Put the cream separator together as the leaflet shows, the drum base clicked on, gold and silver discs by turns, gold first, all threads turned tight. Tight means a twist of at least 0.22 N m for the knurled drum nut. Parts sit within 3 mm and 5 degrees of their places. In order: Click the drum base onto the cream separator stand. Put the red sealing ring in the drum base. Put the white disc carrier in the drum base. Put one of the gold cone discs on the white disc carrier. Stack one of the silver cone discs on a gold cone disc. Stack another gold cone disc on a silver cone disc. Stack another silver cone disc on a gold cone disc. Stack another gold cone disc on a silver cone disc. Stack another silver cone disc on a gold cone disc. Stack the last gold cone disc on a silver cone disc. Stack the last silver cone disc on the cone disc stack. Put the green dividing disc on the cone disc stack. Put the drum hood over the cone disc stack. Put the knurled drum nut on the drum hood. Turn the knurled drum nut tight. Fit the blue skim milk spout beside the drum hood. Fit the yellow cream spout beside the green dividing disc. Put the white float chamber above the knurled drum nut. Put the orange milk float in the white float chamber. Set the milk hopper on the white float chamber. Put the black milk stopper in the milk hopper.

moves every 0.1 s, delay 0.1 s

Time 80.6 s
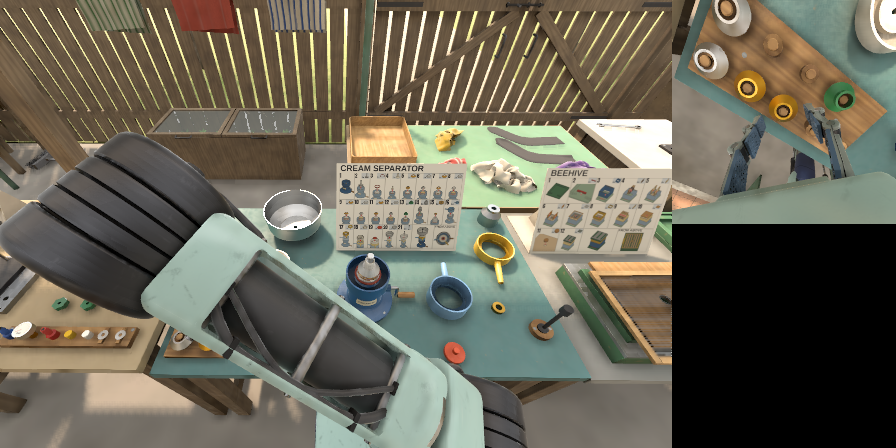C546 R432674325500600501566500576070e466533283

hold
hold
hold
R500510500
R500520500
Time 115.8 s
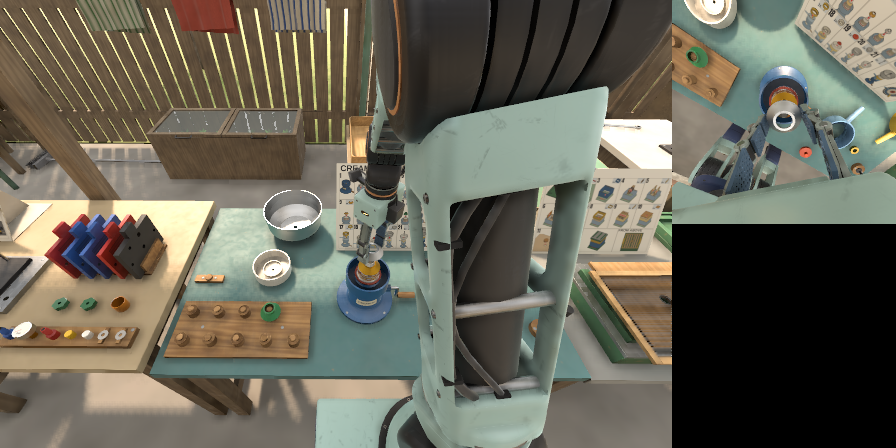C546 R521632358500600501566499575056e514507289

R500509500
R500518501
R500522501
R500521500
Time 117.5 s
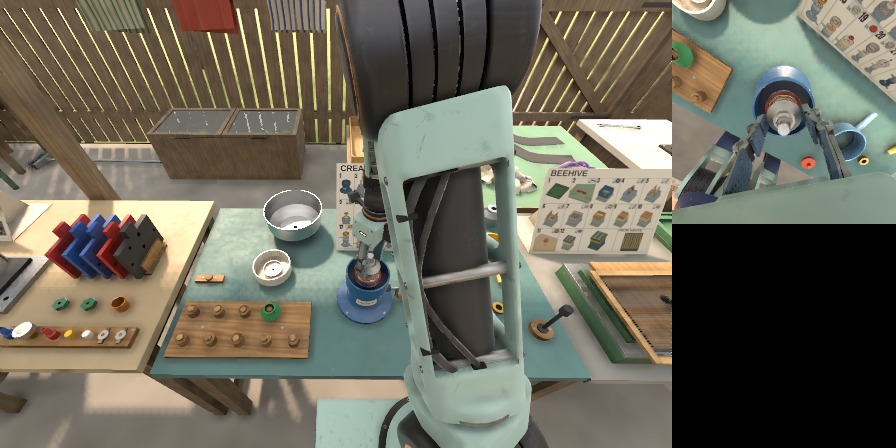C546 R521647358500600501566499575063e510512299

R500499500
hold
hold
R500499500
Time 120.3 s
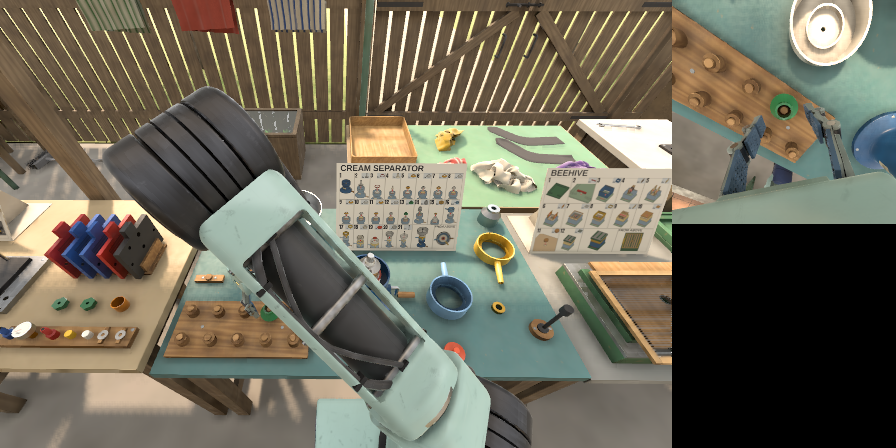C546 R451671344500600501567499574070e473531295

hold
hold
R500512500
R500524500
R500526500
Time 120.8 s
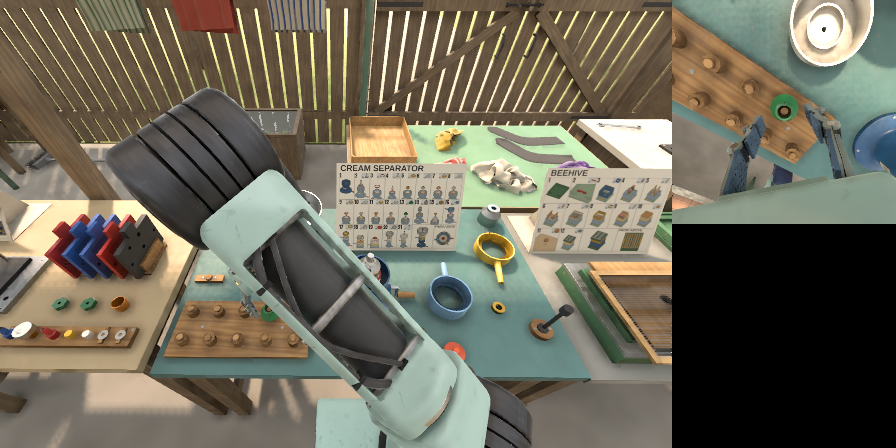C546 R451673344499600501567499574070e473533297

R500520501
R500513500
R500508500
R500504499
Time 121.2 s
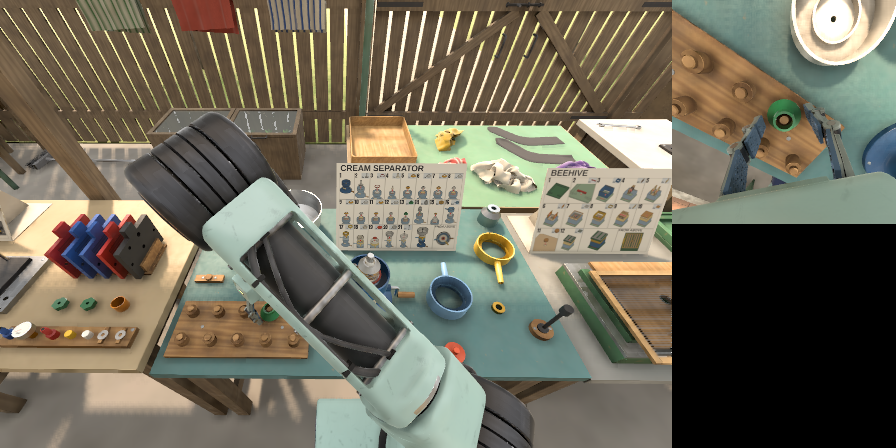C546 R451682344500600501567499574070e470538301

R500501500
hold
hold
R500500500500500500481
hold
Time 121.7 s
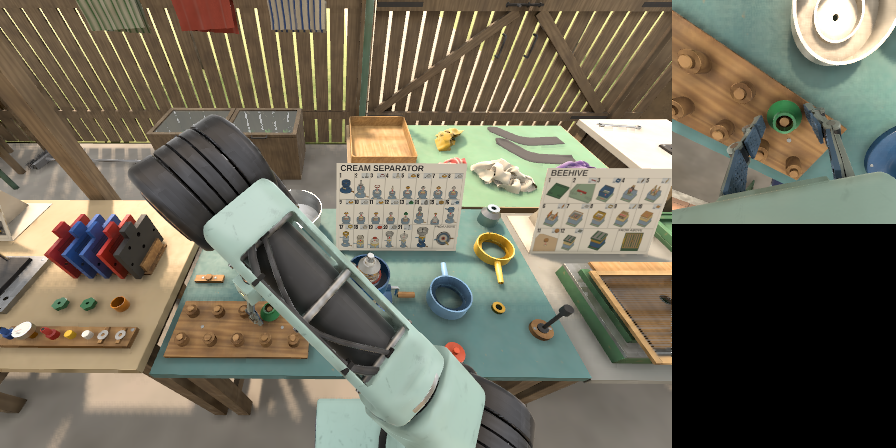C546 R451684344500600501567499574070e470539301

hold
hold
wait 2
R500499500500500500495
R500491500
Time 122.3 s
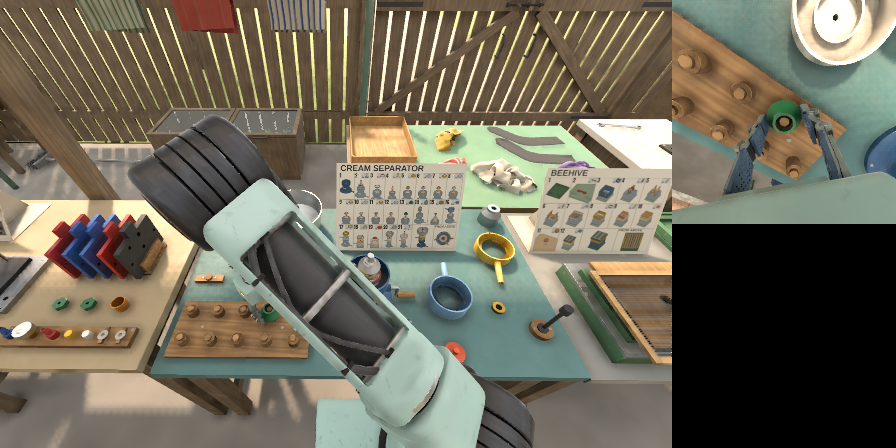C546 R451684344500600501567499574056e470539301

R501480500
R505468501e509480485
R511461503e514475484
R522459504e522472488
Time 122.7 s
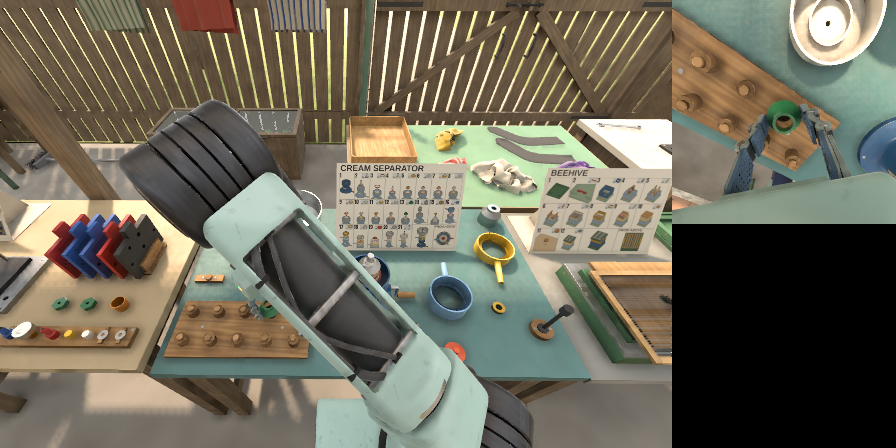C546 R452676344499600501567499574056e473533298

R534461507e528472491
R542464509e530474494
R546467510
R546470509
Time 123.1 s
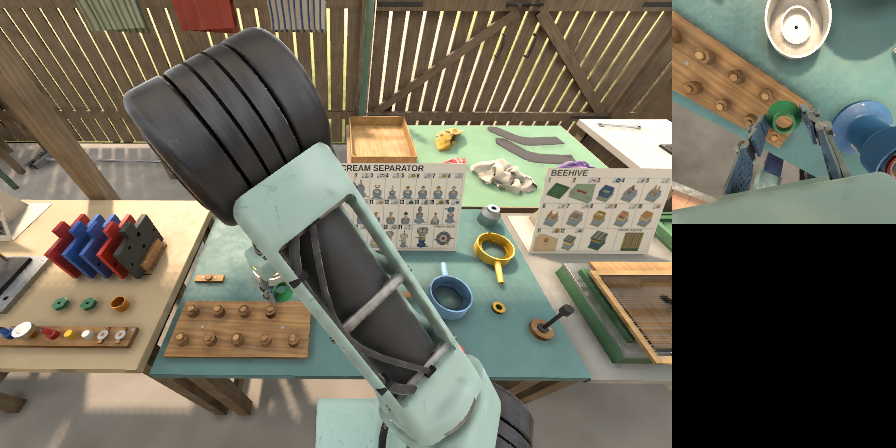C546 R465658347499600502567500574056e484521293

R547470510
R547469510
R546469510
R546470510
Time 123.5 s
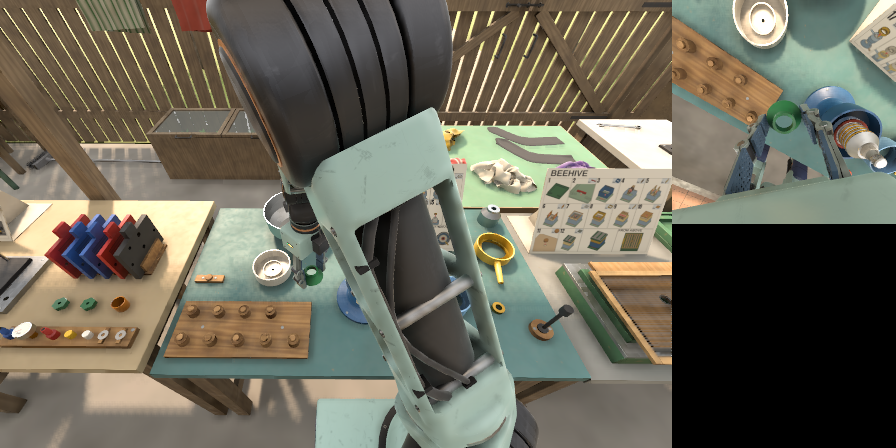C546 R485645351499600502567500574056e499512290

R547472511
R548478510
R546484510e514496499
R538493509
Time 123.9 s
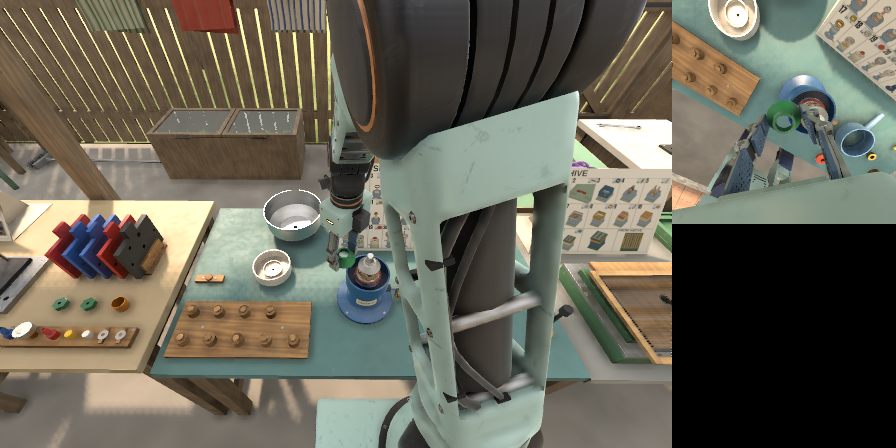C546 R506633355499600501567500574056e511507287

R529500507
R519502504
R510501502
R504501501
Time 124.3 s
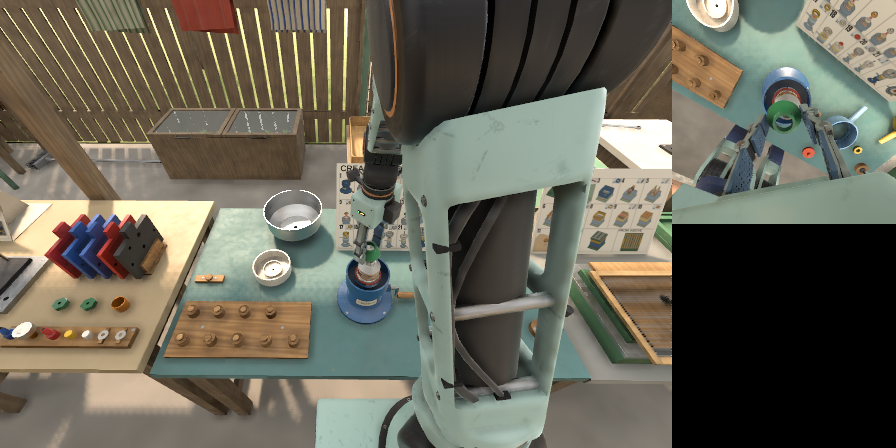C546 R519632358499600501567500574056e514507289

hold
hold
hold
hold
R500512500
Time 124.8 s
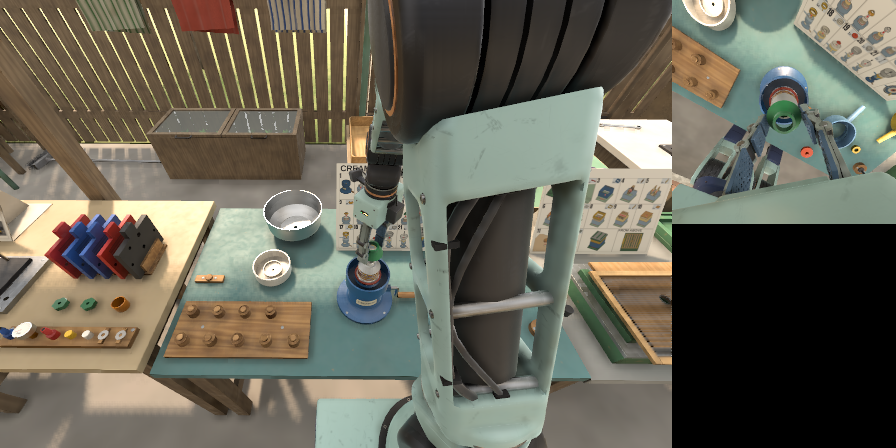C546 R521632358500600501567499574056e514507289

R500523500
R500526501
R501521501
R500516499
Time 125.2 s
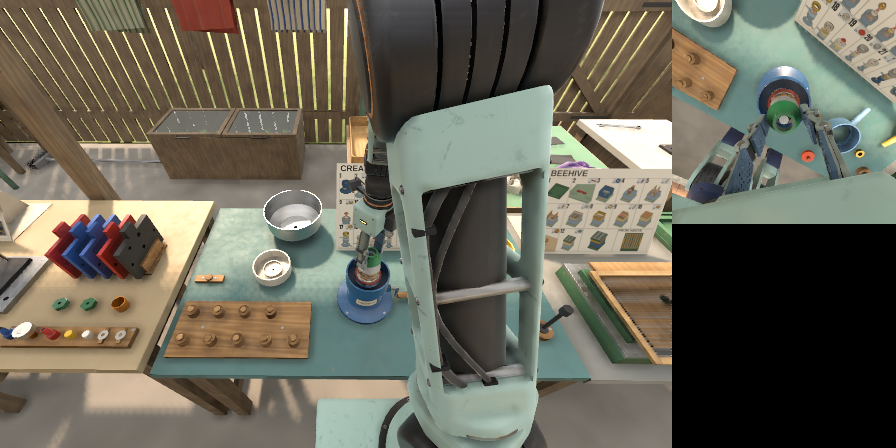C546 R521640358500600501567499574056e512510294

R500513499
R500508500
R500505500
R500502500
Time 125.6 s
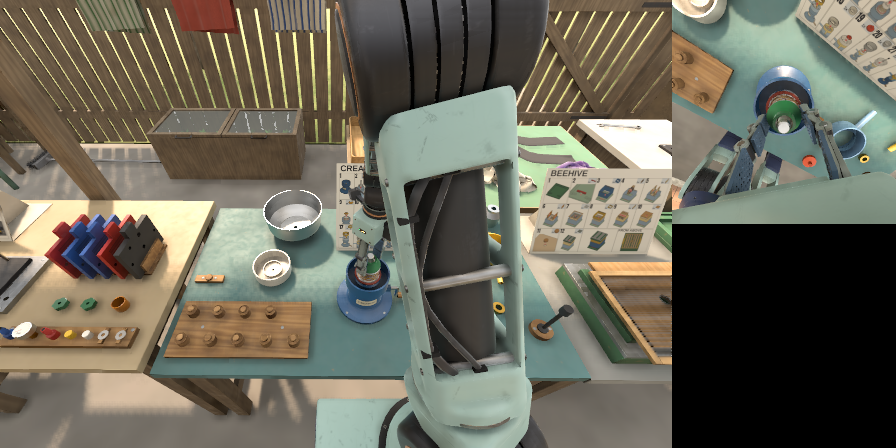C546 R521645358500600501567499574056e510512298

hold
hold
R500501500500500500512
hold
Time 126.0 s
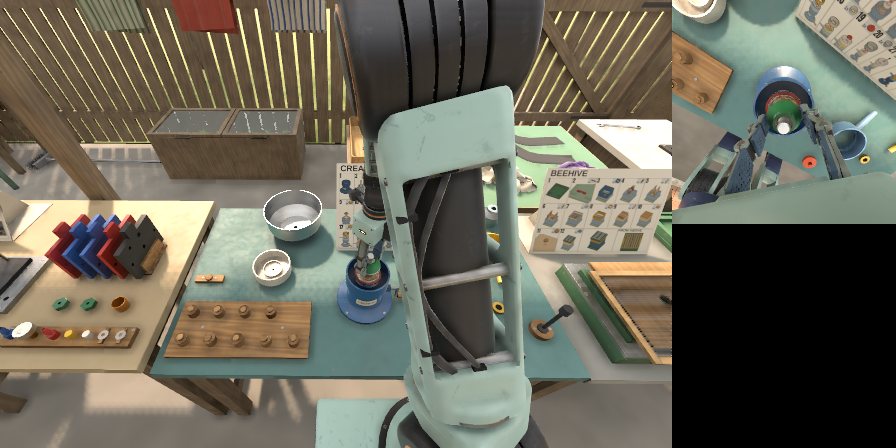C546 R521646358500600501567499574056e510512299

R500500500
hold
hold
R500499500
R500496500
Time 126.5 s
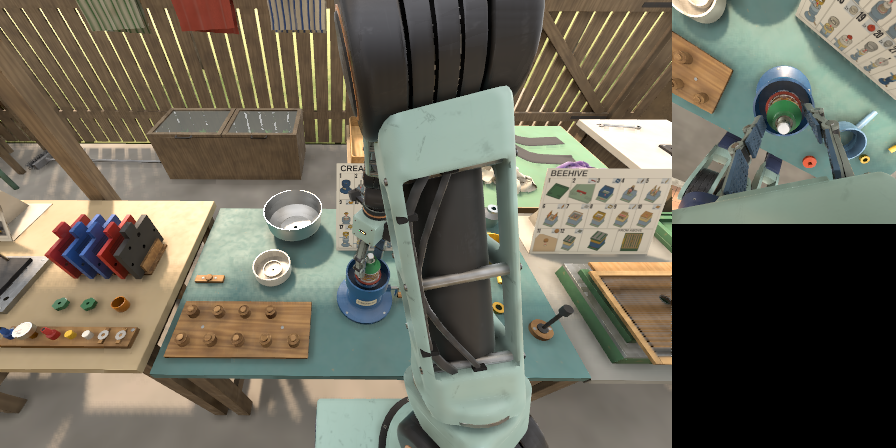C546 R521646358500600501567499574068e510512298

R500490500
R500482500
R500473500
R500472500
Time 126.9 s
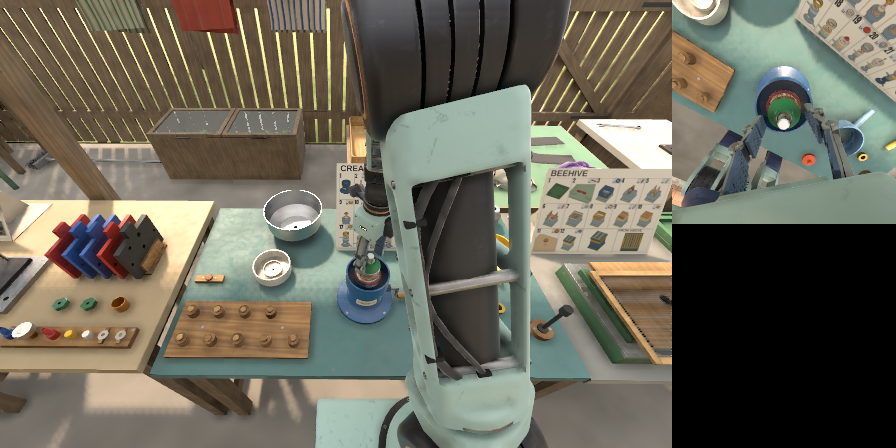C546 R521641358500600501567499574068e512510295

R500475500
R500482500
R500490500
hold
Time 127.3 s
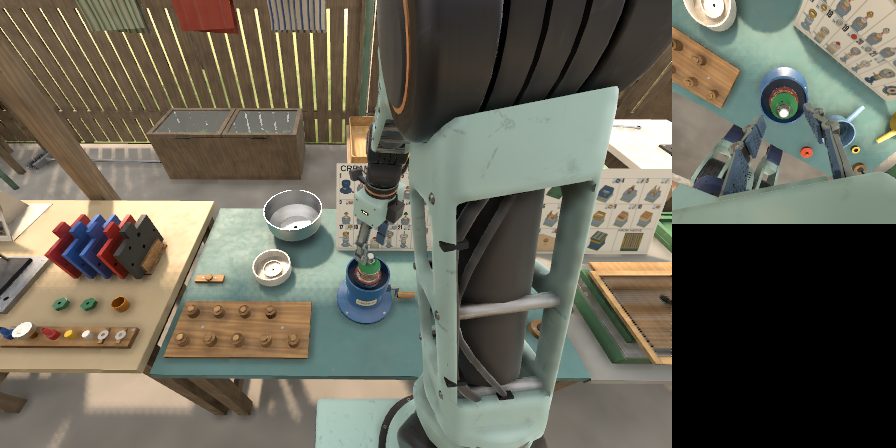C546 R521631358500600501567499574068e515506288

hold
R500500500
hold
hold
B500498500
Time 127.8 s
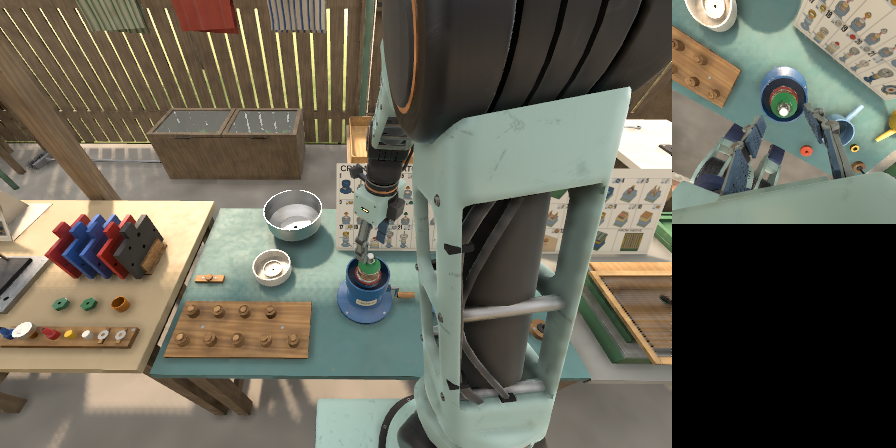C546 R521630358500600501567499574068e515506288

B501492500
B503484500
B504477500
B505472500
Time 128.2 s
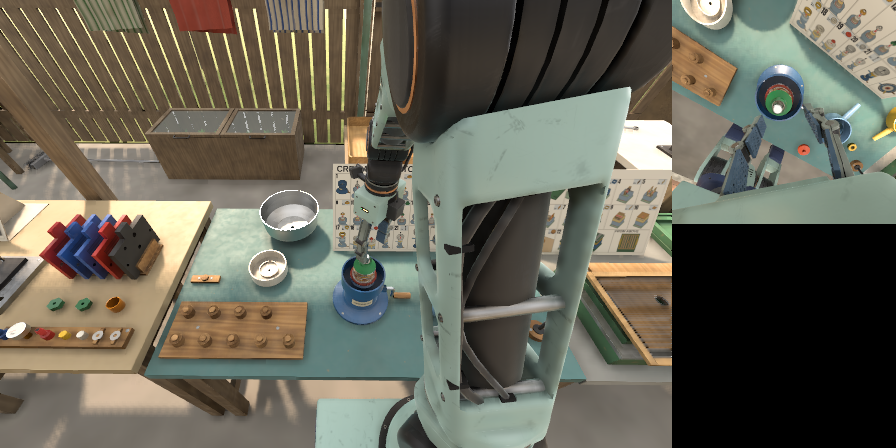C546 R521630358500600501567499574068e514506288

B505469500
B505470500
B504473500
B503479500
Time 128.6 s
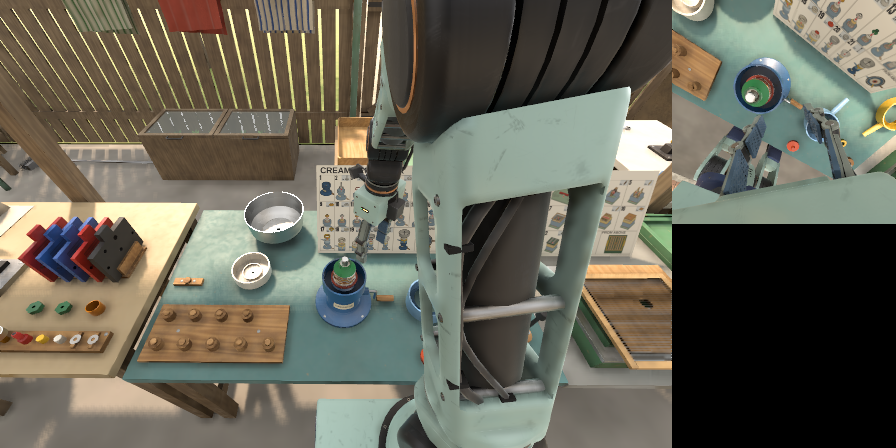C546 R520630358500600501567499574068e513506288

B502486500
hold
hold
hold
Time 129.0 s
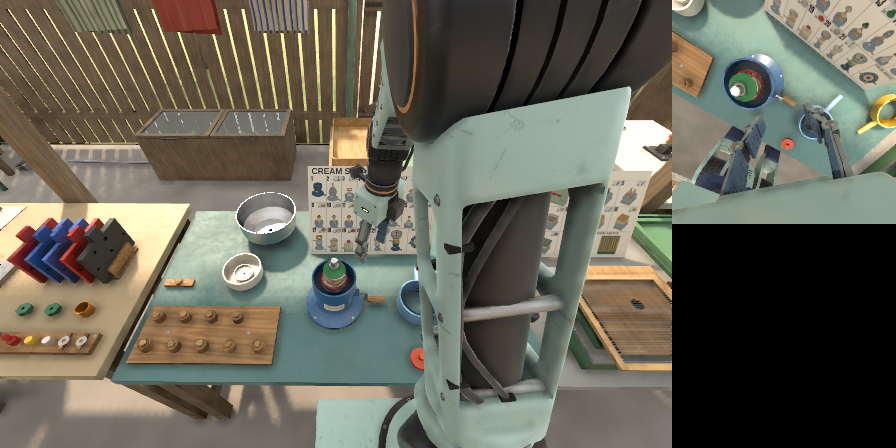C546 R520630358500600501567499574068e515506288

hold
hold
hold
hold
R508502506501503501522
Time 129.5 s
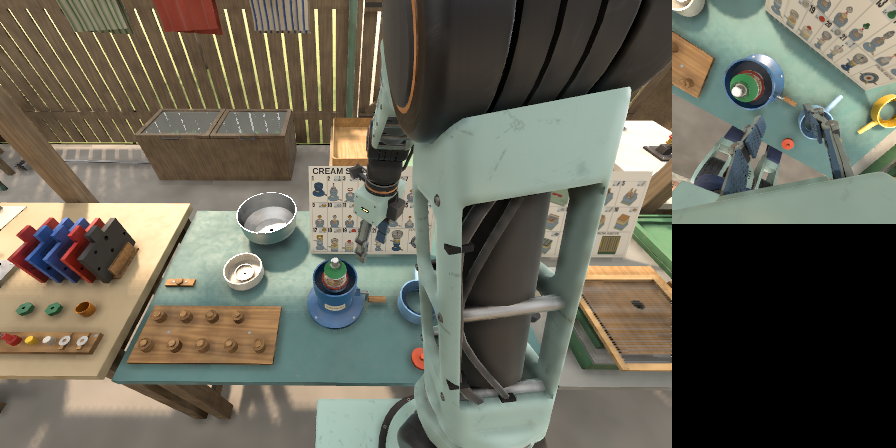C546 R521630358500600501567499574068e515506288

R518504514501506502500
R530506522502510502500
R537507528503512503500
R544509533505514503500
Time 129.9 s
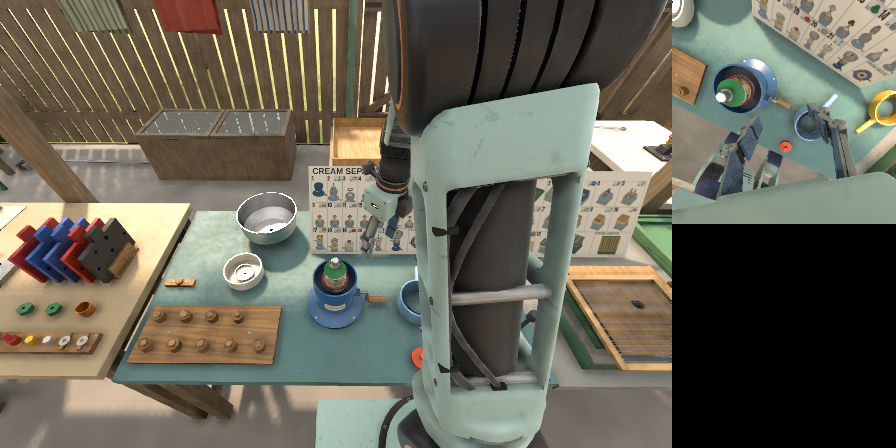C546 R528631363498600503573500568087e516508293

R549510537505516503500
R550510538505517503500
R551510539506517503500
R551510538507517502500e517520532
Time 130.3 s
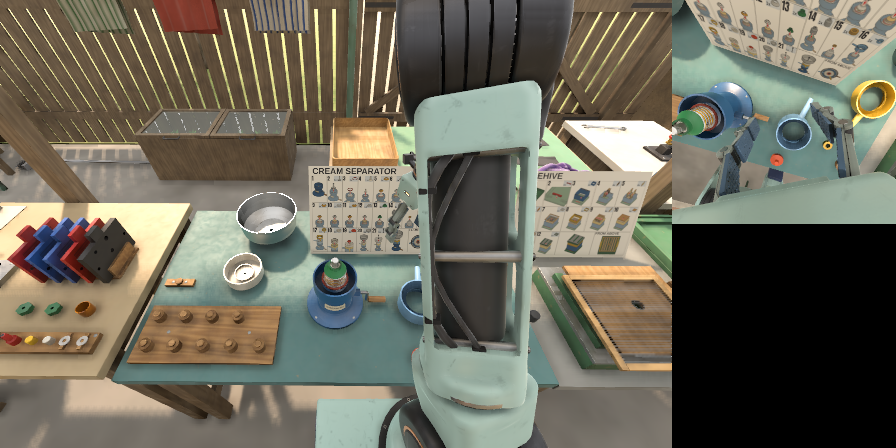C546 R548635378494599510587500550090e521515307

R550510537507517502500e517522530
R549510538507517501500
R550510538507517501500
R551509539507517500500
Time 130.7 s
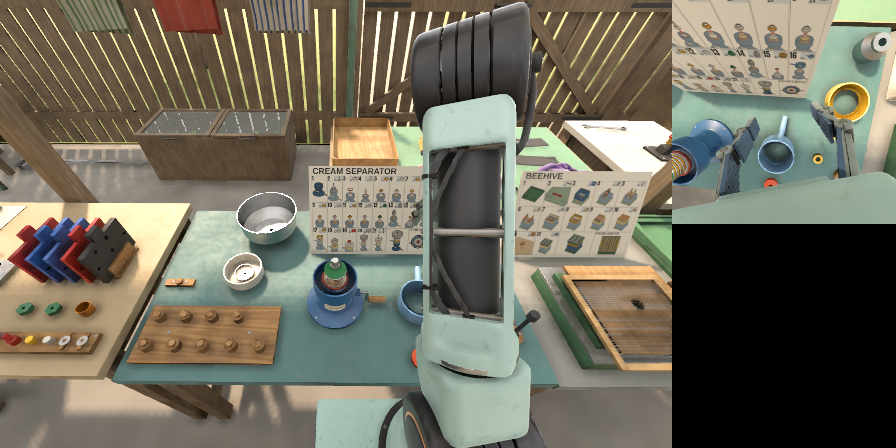C546 R570640394495598519596500526090e530525321

R551510538507517500500
R550512538507517500500
R549516537507516499500
R547522536507516499500
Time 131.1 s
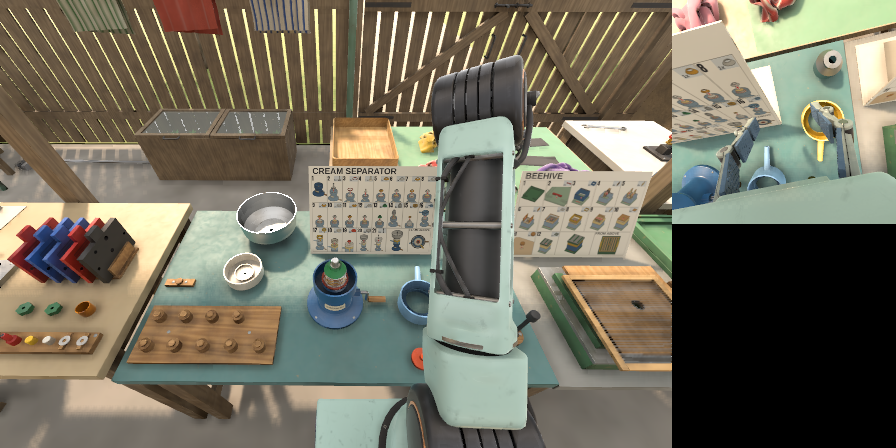C546 R593644411500596528600500501090e541538332

R545528535507515499500
R542532533506514498500e521548519
R537532530506513498500e518548515
R530527524505511498500
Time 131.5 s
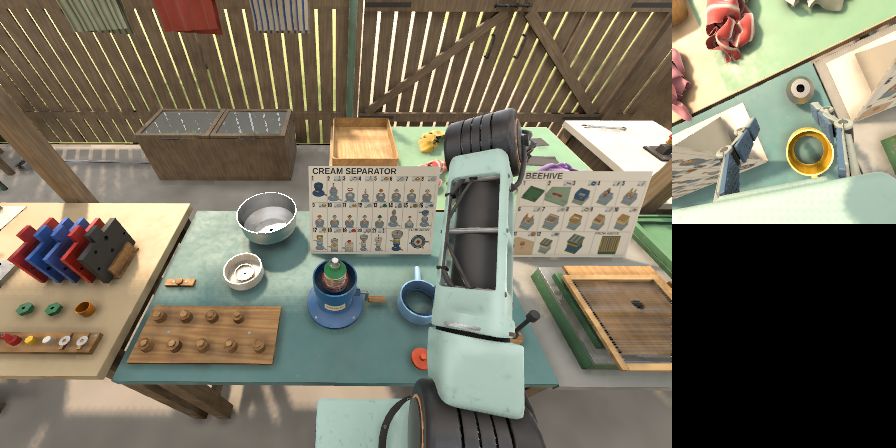C546 R613656425508593535598500479090e552557341

R523519518504508498500
R514511512503505499500
R506505507502502499500
R502501503502501499500
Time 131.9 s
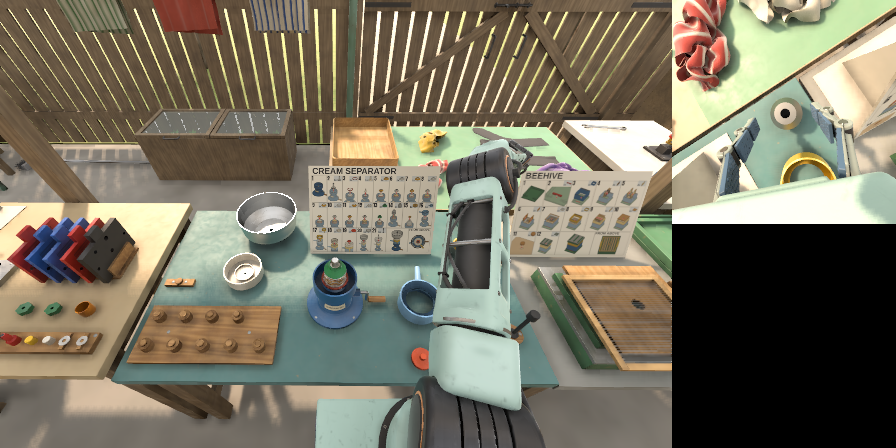C546 R623665432513592538595500467090e559572344

R500500502
hold
R500501501
hold
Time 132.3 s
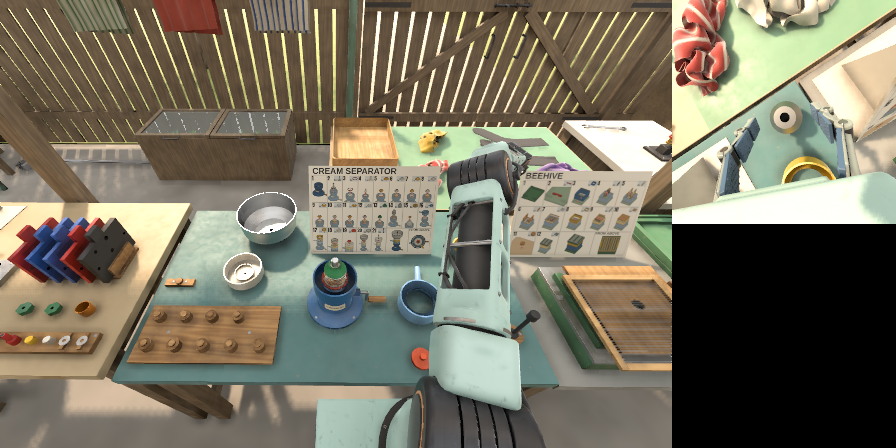C546 R624665434514591539594499466090e559573344

R500500500
hold
hold
R499511500
R498522500
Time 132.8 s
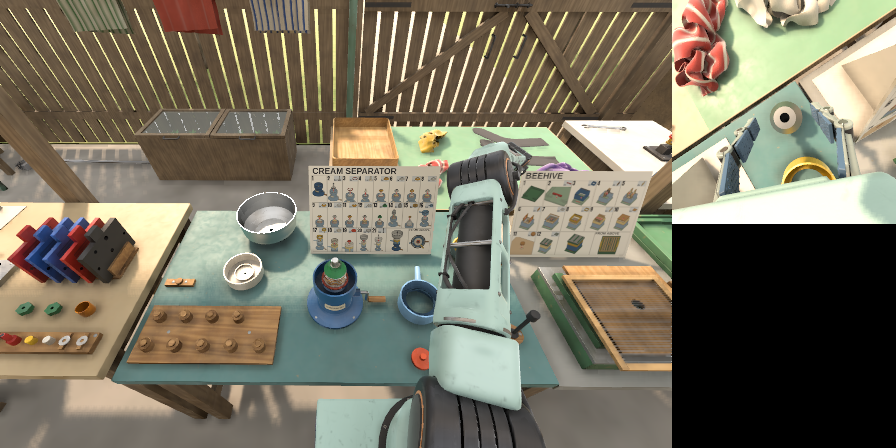C546 R624666434515591539594499466090e559573344

R499528500
R500525500
R500523499
R500518500
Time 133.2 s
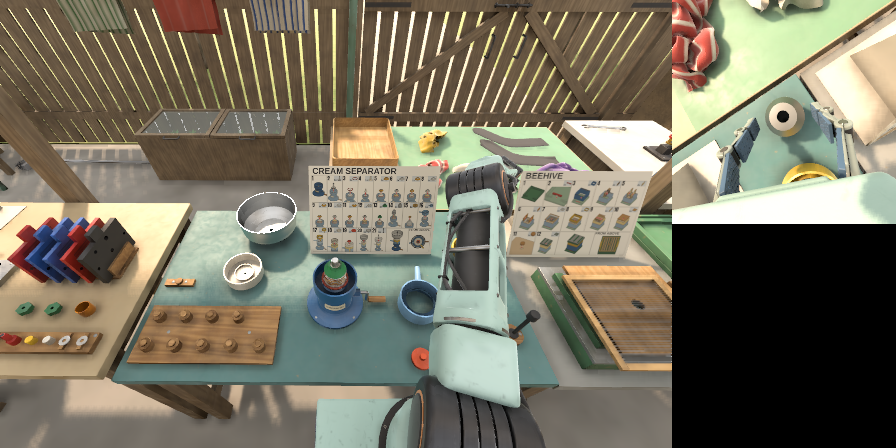C546 R623677433514591539594499467090e561579344

R500513500
R500508500
hold
hold
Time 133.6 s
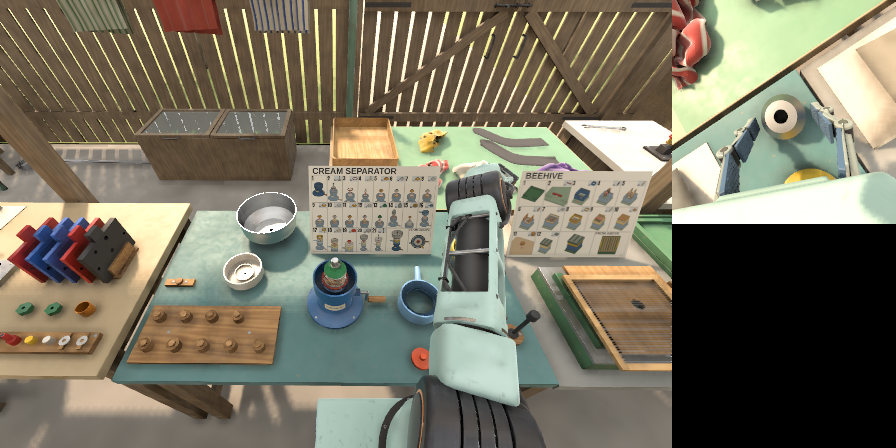C546 R624682433514591539594499467090e562583345

hold
hold
R500500501500500500470
hold
hold
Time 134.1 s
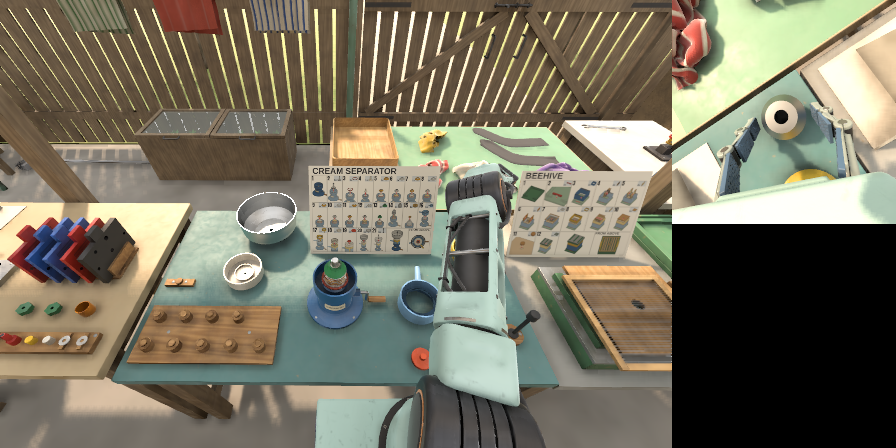C546 R623682434515591539594499467085e562583345

hold
hold
hold
hold
Re504498499
